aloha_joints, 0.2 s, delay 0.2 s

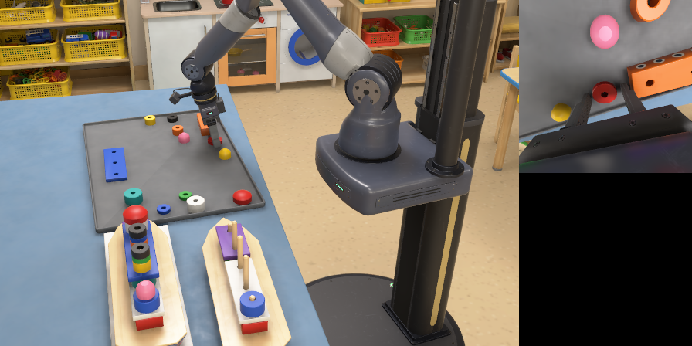R joints 45 54 85 -8 49 -30, 358 -329 19, -17 2 -98, -15 -99 1, 55. Torso joints 517. Base. Camera 794 1232 865, -29 -81 -51, -94 34 0
[0.779, 0.936, 1.492, -0.146, 0.856, -0.527, 0.50, 0.517, 0.000, 0.000, 0.000]

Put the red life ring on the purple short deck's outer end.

[0.780, 0.934, 1.496, -0.143, 0.846, -0.530, 0.27, 0.517, 0.000, 0.000, 0.000]
